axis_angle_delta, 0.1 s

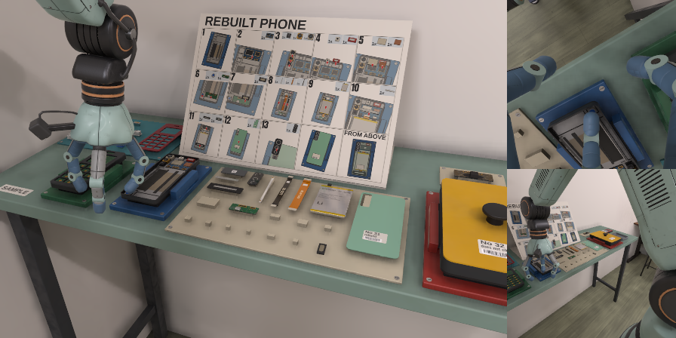R 383 127 44, -16 9 -98, 82 56 -8, 72, tips 0 -45 147, 39 22 146, -37 21 144. Camera -39 -345 397, 79 38 -48, 42 -91 -2

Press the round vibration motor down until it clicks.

position: -0.2 0.1 -0.7; rotation: 0.19 0.98 0.07 0.9; gripper: 7.5; thumb: 0.0 0.1 0.0; index: 0.0 0.0 0.0; middle: -0.4 0.2 0.3
